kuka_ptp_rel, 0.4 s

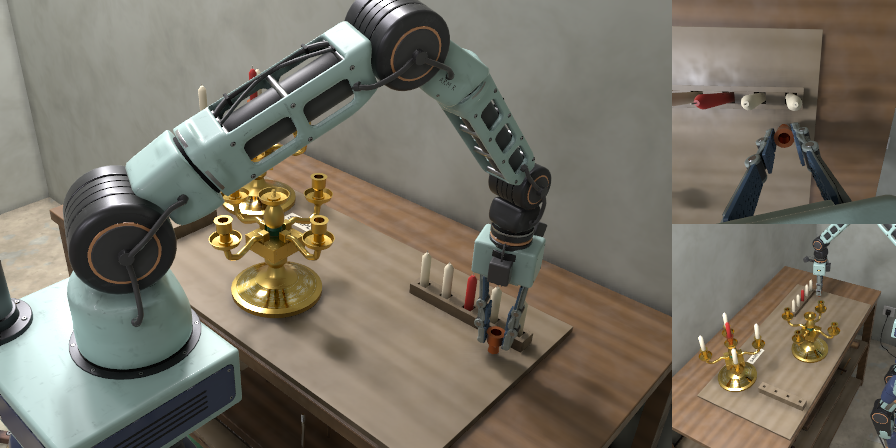R joints 24 56 10 85 -13 39 -25, 571 -169 861, 1 -1 -100, 29 -96 1, 28. Torso joints 441. Base. Camera -275 -615 1613, 62 60 -51, 70 -71 1

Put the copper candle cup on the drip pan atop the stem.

PTP_REL {A1 2.05, A2 -8.34, A3 4.74, A4 2.66, A5 -2.04, A6 7.05, A7 -11.29}
GRIP(19.4)
